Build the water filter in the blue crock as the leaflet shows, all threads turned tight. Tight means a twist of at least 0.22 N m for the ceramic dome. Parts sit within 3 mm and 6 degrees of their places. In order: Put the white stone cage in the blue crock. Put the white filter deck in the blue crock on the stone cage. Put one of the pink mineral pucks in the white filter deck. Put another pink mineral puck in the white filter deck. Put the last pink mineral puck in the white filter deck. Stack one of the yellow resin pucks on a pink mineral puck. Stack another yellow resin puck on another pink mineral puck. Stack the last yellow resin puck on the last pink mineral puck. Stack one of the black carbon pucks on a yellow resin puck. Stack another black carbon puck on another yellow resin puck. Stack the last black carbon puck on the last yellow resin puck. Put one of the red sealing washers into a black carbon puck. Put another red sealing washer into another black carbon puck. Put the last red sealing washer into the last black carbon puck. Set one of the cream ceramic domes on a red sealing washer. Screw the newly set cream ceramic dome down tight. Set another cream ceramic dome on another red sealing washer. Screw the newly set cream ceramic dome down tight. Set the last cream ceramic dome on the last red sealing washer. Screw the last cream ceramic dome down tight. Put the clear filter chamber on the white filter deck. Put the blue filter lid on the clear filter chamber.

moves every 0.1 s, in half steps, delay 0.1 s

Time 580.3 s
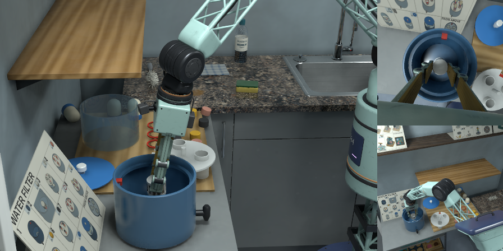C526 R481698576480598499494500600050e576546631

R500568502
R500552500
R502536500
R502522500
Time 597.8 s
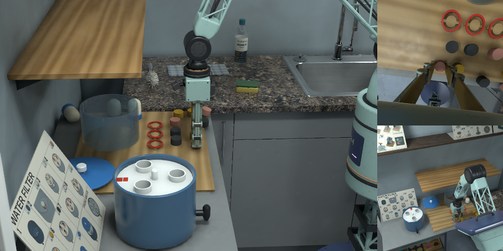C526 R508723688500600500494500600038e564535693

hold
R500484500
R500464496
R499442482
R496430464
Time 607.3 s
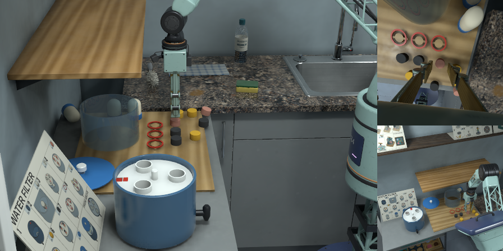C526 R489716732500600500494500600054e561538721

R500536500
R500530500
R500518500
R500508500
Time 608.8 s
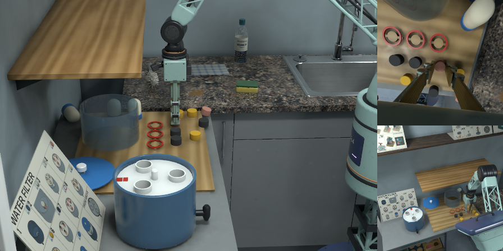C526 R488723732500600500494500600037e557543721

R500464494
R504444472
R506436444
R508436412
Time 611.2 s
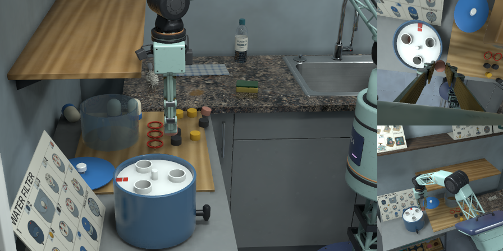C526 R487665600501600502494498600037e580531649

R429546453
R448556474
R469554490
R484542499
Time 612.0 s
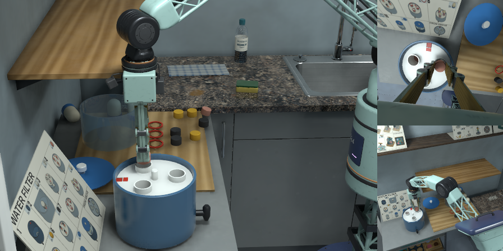C526 R471680588500600500494500600037e566550641

hold
hold
R500502500
R500504500
R500508500
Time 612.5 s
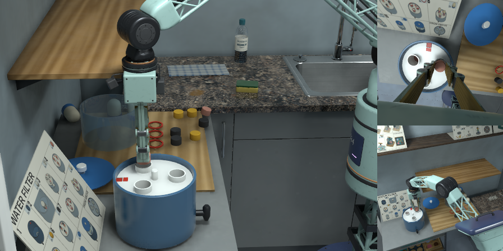C526 R471681588500600500494500600037e566550641

R500510500
R500510500
R500510500
R500510500
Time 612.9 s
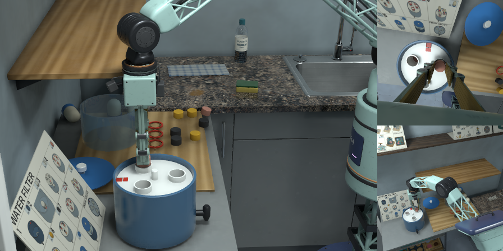C526 R471683588500600500494500600037e565551640

R500510500
R500510500
R500510500
hold
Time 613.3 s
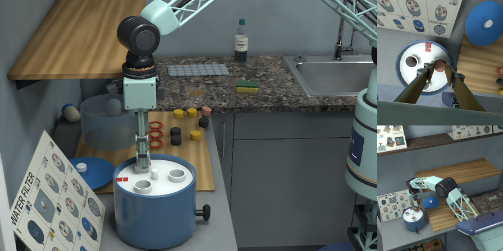C526 R471685588500600500494500600037e565552640

hold
hold
R500500500500500500517
hold
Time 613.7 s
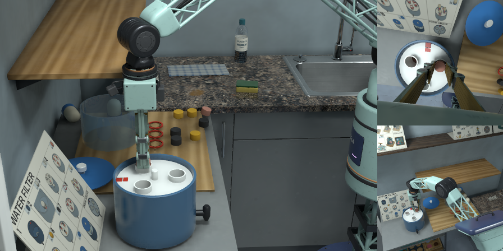C526 R471685588500600500494500600037e565552640

hold
hold
hold
hold
R500484500
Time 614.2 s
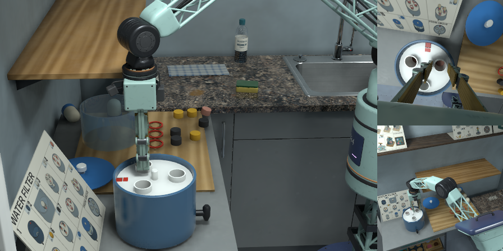C526 R471685588500600500494500600054e565552640

R502466502
R514444505
R529432510
R552430524
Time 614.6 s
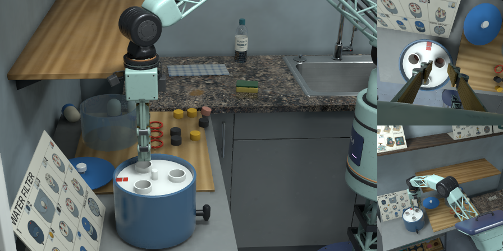C526 R473677589500600500494500600054e567548641

R571440541
R578462568
R572482591500500498500
R559500606500500498500
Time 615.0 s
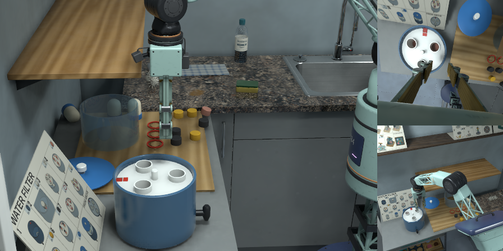C526 R486666598499600500494500600054e581531649

R546512613500500498500
R536520619
R530524622502500498500
R526528620
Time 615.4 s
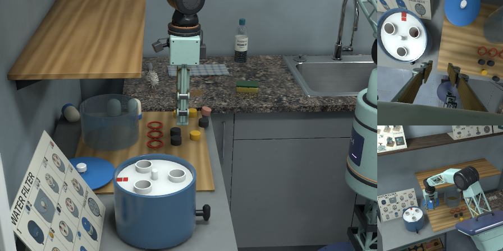C526 R498669625497600498494502600054e589519664

R524530618504500500500
R520532620
R520532620502500500500
R520534620
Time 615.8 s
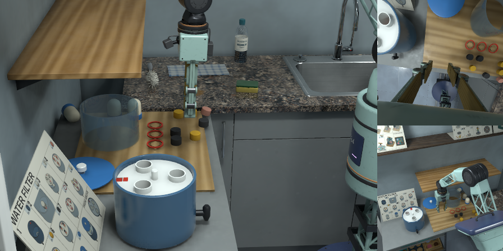C526 R503676651496600497493502600054e592514676

R522534618504502502500
R522534616
R524534618504500502500
R522536618
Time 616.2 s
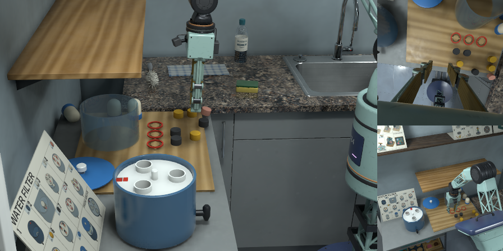C526 R507682674495600497494503600054e592512689

R524534618504500502500
R524536618
R526536618504500502500
R524536618
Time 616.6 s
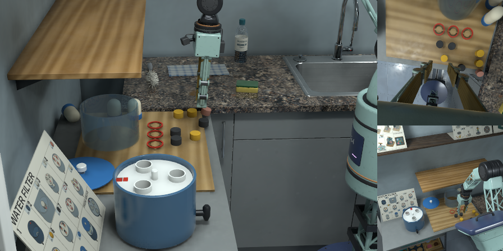C526 R513691703493600496494503600054e591512703

R524536616
R524538616504502500500
R522540618
R520540616504500502500
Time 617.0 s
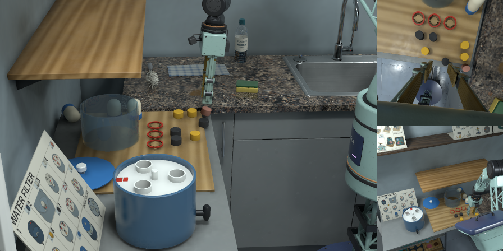C526 R518699729491600496494504600054e588515718

R519540608
R517538595
R512536583
R508536565
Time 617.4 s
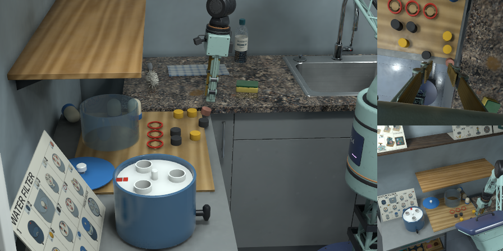C526 R522706749490599495493504600054e585520734

R503534546
R498528526
R495522510
R496510502
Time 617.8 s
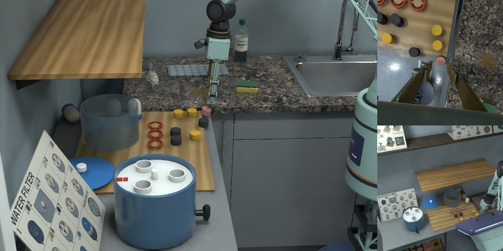C526 R523714759491599496494503600054e582525742

hold
R500500500
hold
R500502500
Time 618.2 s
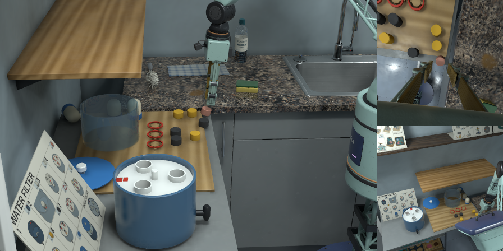C526 R522715760490600497494502600054e580526742

R498510500502500500500
R494518498504502498500
R492522495506502498500
R492522497506500500500
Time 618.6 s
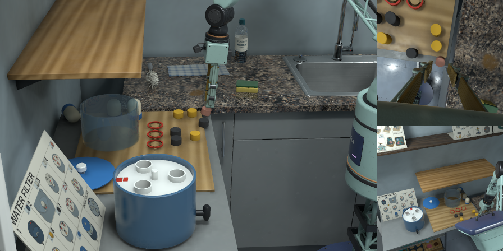C526 R522718759491600499494500600054e579527741

R492524499504500500500
R490528499
R492524499
R496516500
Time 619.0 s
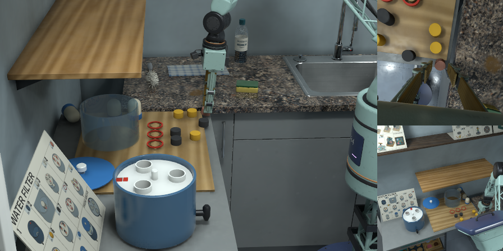C526 R520723759492600502494498600054e574531741

hold
R500502500
hold
R500500500500500500468
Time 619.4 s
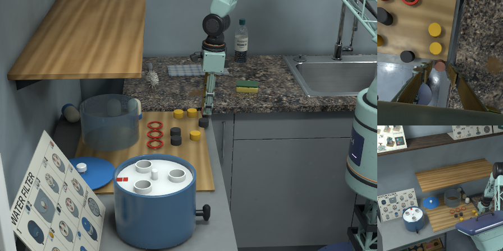C526 R519725759491600502494498600054e572533741

hold
hold
hold
hold
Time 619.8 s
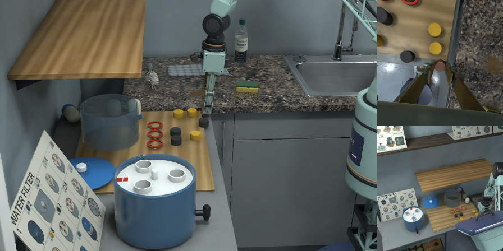C526 R519725759491600502494498600038e572533741

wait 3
R500484500
R500466494
R500448470
R498442444
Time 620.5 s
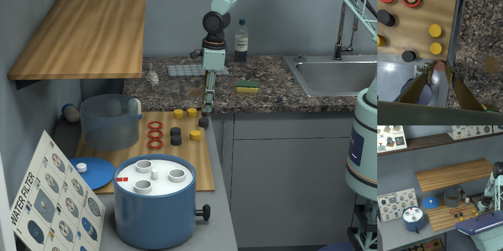C526 R519721758491600502494498600037e574530740

R496442414500500498500
R495448393500500496500
R494452383498500494500
R494456379496500494500
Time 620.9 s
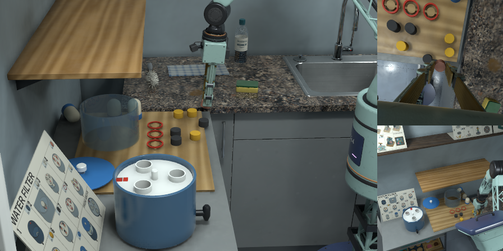C526 R519709741491600503495496600037e581521726

R492460377495498492500
R491464375495498492500
R490466377495500492500
R493468375495500492500
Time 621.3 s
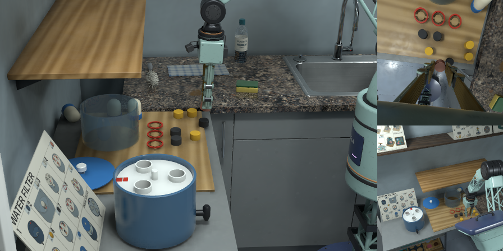C526 R517699715496600504494496600037e585516708

R491470375495500490500
R489470375495500490500
R489472375495500490500
R489472373495500492500
